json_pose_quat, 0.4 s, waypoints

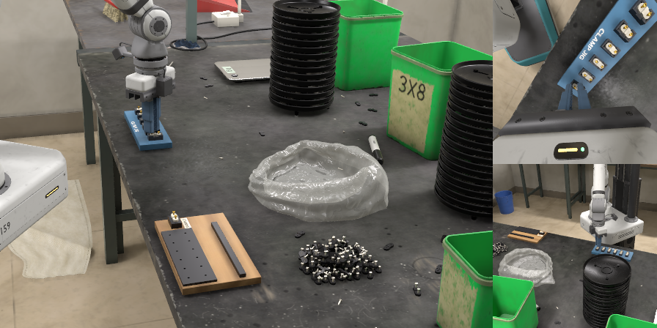R 297 315 807, 0 -1 -100, 21 98 -1, 10. Camera 919 -1003 1385, -27 87 -42, 95 31 3
{"arm": {"position": [0.297, 0.315, 0.807], "rotation": [0.002, -0.107, -0.994, 0.003], "gripper": 0.010}}

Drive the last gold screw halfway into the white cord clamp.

{"arm": {"position": [0.297, 0.314, 0.807], "rotation": [0.000, 0.365, -0.931, 0.003]}}
